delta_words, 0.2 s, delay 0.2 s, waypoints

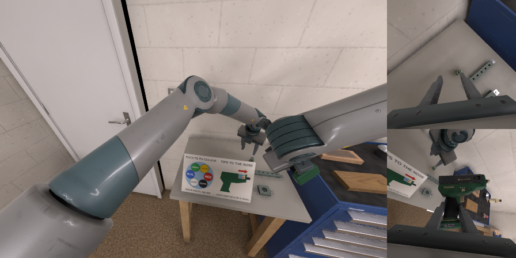R 334 332 296, 58 71 40, 77 -64 1, 42. L 322 517 562, 21 95 24, 75 1 -67, 55. Base. Camera 634, 0 55 84, 100 0 0

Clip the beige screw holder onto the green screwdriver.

R left 1 up 2 tipaway 1 close 10 L right 35 down 32 near 13 tipaway 1 ccw 11 tipright 1 B500500500
